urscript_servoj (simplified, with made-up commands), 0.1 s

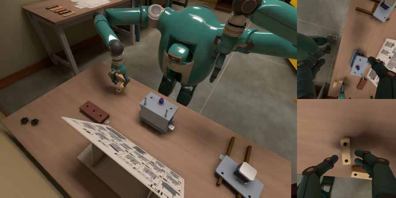R joints 75 70 -67 118 -94 84 -34, 402 -228 65, 0 0 -100, 15 -99 0, 40, tips 0 -29 145, 12 27 146, -12 28 146. L joints 109 82 -57 122 -56 105 84, 318 223 333, 0 0 -100, 98 21 0, 107, tips 0 63 145, 12 -62 146, -12 -62 146. Torso joints 475. Base. Camera 870 254 682, -57 -33 -75, -56 83 6
right: servoj([1.3131, 1.2264, -1.1695, 2.0615, -1.6446, 1.4663, -0.5998])
right: rq_move(175)
right: set_thumb([0.000, -0.029, 0.145])
right: set_index([0.012, 0.027, 0.146])
right: set_middle([-0.012, 0.028, 0.146])
left: servoj([1.9037, 1.4344, -0.9990, 2.1284, -0.9714, 1.8386, 1.4656])
left: rq_move(38)
left: set_thumb([0.000, 0.063, 0.145])
left: set_index([0.012, -0.062, 0.146])
left: set_middle([-0.012, -0.062, 0.146])
set_torso([0.475])
set_base([0.000, 0.000, 0.0000])

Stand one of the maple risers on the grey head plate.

right: servoj([1.2778, 1.2048, -1.1905, 2.0435, -1.6916, 1.4356, -0.6205])
right: rq_move(174)
right: set_index([0.012, 0.028, 0.146])
left: set_thumb([0.000, 0.063, 0.146])
